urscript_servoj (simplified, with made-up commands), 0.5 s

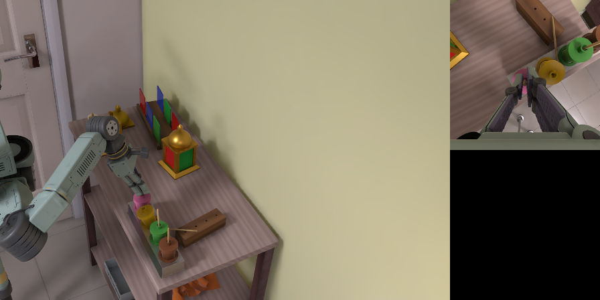R joints 102 104 -55 133 -78 94 67, 553 -196 133, 36 -21 -91, -52 -86 -1, 6. Torso joints 575. Base. Camera 117 -1295 1288, 42 64 -64, 87 -49 8
servoj([1.7867, 1.8175, -0.9597, 2.3249, -1.3637, 1.6475, 1.1717])
rq_move(242)
set_torso([0.575])
set_base([0.000, 0.000, 0.0000])

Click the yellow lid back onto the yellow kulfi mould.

servoj([1.7764, 1.8507, -0.9083, 2.2689, -1.3123, 1.6804, 1.1503])
rq_move(186)
set_base([0.000, 0.000, -0.0001])
